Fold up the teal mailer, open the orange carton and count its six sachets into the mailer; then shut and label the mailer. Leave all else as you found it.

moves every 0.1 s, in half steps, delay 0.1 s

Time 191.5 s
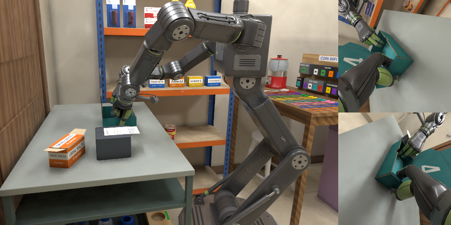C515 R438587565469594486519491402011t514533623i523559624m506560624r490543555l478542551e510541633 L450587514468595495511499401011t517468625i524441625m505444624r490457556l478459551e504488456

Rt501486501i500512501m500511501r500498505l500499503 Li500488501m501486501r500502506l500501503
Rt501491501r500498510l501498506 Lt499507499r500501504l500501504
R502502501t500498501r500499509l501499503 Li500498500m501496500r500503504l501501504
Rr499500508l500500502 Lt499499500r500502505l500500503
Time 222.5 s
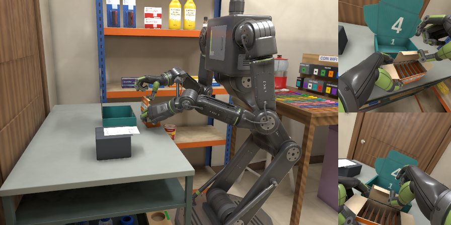C515 R466561546455577454422441477021t518524605i516576607m506543574r490540566l478539559e543571630 L483582535481562576597499525054t516487624i524418625m506419625r490457556l478458551e589572491

R460540489507500481500t497490502
R469544489504500486500t496486502
R478546493502500489500t497484502 Li500507499m500509498
R487544494t498482502
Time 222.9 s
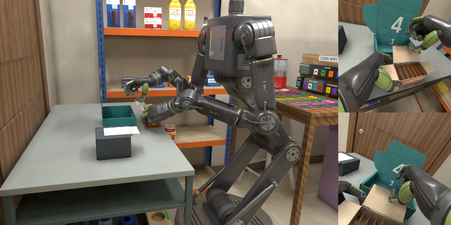C515 R457566543464583457416451476018t516527605i516576607m506543574r490540566l478539559e535570627 L483582535482562576597499524054t514489624i524421625m507420625r490457556l478458551e589572491

R496532495t500481501 Li500504500m499506499
R500516496t501486500 Lt501478497
Rt501498499
R500502500t502501498
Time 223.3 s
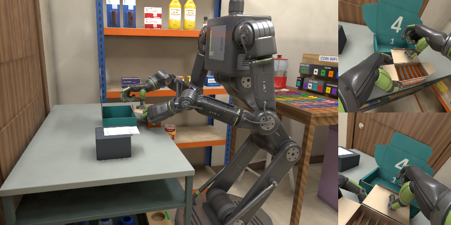C515 R455572542466584458415453475035t514509608i516576607m506543574r490540566l478539559e535570627 L483582535482562577597498524055t514489624i523420625m507420625r490457556l478458551e588572490

Rt502502498
Rt501503497 Lt500481498i501507499m499509498
Rt501503497
Rt500503497
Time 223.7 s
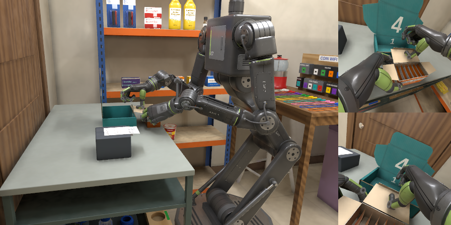C515 R455572542466584458415454475030t516514607i516576607m506543574r490540566l478539559e535570627 L483582535482562577597499524054t514489624i523419625m507419626r490457556l478458551e588572490

hold
Rt500500498
hold
R503484502501498503500 L499496502t501481498
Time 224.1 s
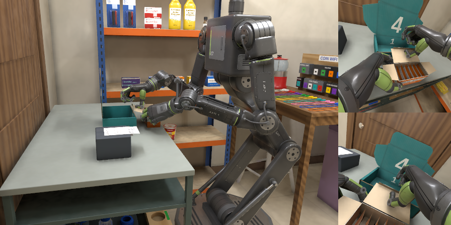C515 R455572542466584458415453475026t517518606i516576607m506543574r490540566l478539559e535570627 L483582535482562577597499524054t514489624i524420625m507419626r490457556l478458551e588572490

R511454505502494508500t499498499 L500492504494500498500e492500497
R518442509504484512500 L498488506489500498500e485500493
R525454513510474514500t499499500 L498488506488500497500e482500491
R527470517515466517500 L498488506488500497500e480500494
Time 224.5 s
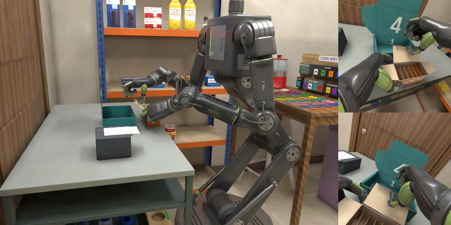C515 R457565543464583457419450470027t516518606i516576607m506543574r490540566l478539559e532569630 L482581535482565574597499524054t514488624i524419625m507419626r490457556l478458551e587572490

R529482518517460518500 L498486506489500498500t502482498m499510498
R531488518520454517500 L498486506489500495500
R531492518520454517500 L498486506489502495500e476502497
R530494517519454519500 L500488504492502497500e480500490
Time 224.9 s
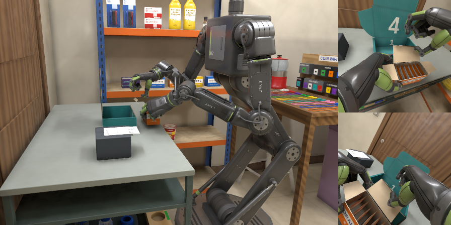C515 R465560548466584458443446438027t516518606i516576607m506543574r490540566l478539559e521554652 L482578537485572567597498524054t514488624i524419625m506419626r490457556l478458551e581572489

R530492517519454519500 Le490500494
R531492518521454518500
R531492518521454518500
R531492518520454517500
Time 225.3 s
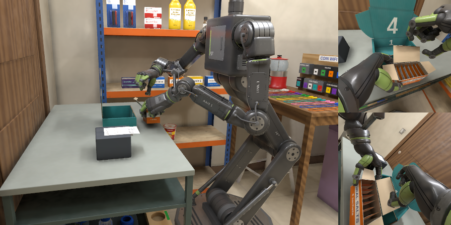C515 R470559551467586460473451417027t516518606i516576607m506543574r490540566l478539559e513540662 L482578537486574566597498524054t514488624i524419625m506419626r490457556l478458551e580572489

R531492518520454517500 Lt503482498i499508500
R530492517520454517500
R530492517521454518500
R526492512516462515500
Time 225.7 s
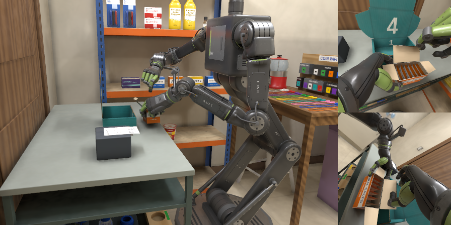C515 R478557556468587463514465407027t516518606i516576607m506543574r490540566l478539559e505520669 L482578537486574566597498524054t516488624i524419626m506419626r490457556l478458551e580572489

R514496504507480507500
R506498499
hold
hold
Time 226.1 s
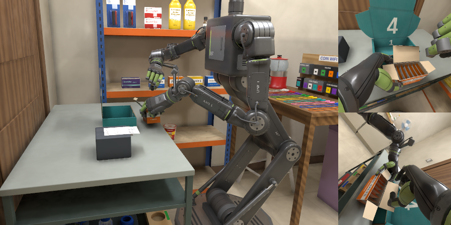C515 R480557557469588463528472408027t516518606i516576607m506543574r490540566l478539559e504519669 L482578537486574566597498524054t516488624i524419626m506419626r490457556l478458551e580572489

hold
Lt500481498
R502498497 L504498498
hold
R504498498
hold
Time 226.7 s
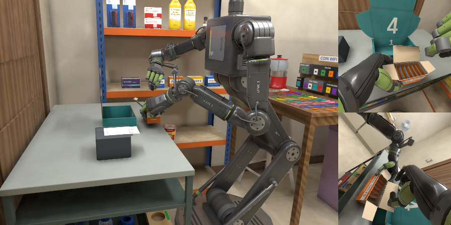C515 R480557557469588463528471408027t516518606i516576607m506543574r490540566l478539559e504519669 L482578537486574566597498524054t515488624i524419626m506419626r490457556l478458551e580572488

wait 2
Rt501498504i499503505
Rt503492512i498511514
Rt500482517i499522516
Rt499475513i500523510
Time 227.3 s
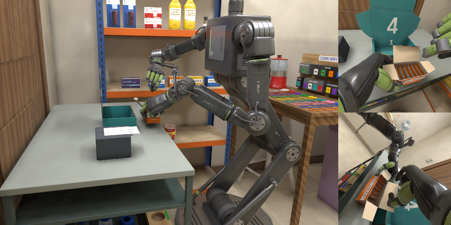C515 R480557557469588463528471408042t518509618i514589622m506543574r490540566l478539559e504519669 L482578537486574566597498524054t515488624i524419626m506419626r490457556l478458551e580572488

Rt498479505i501513503
Rt500489500i501507499
Rt499495499
hold
hold
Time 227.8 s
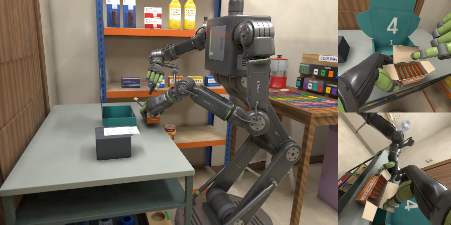C515 R480557557469588463528471408072t515488623i515606624m506543574r490540566l478539559e504519669 L482578537486574566597498524054t515488624i524419626m506419626r490457556l478458551e580572488

hold
R503512492504502500500t500508502i500492502
R503526488506504502500t500516502i500483502
R504530486506504502500t500515501i500484501
R504530486506502502500t500511500i500489500
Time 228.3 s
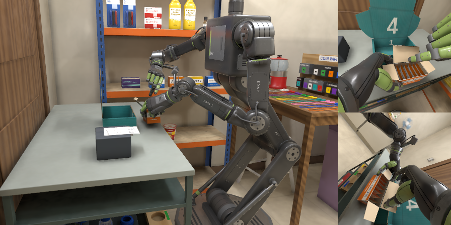C515 R481560556468588466527474407060t515495625i515597626m506543574r490540566l478539559e503521667 L482578537486574566597498524054t515488624i524419626m506419626r490457556l478458551e580572488

R504530486508502503500t500509500i500489500
R504530486508504503500t500512500i500488500
R504528486506504502500t500511500i500489500
R503528488506502502500t500509500i500488500
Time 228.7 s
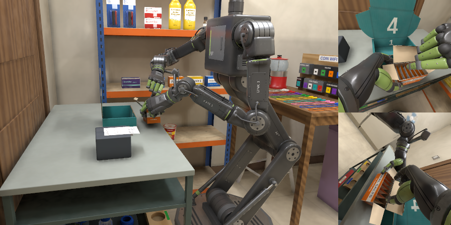C515 R481567553466590471525479405037t515510625i515581626m506543574r490540566l478539559e502526663 L482578537486574566597498524054t515488624i524419626m506419626r490457556l478458551e580572488

R503516492t500508500i500488500
Rt500509500i500487500
Rt500510500i501487500
Rt500512500i500494500
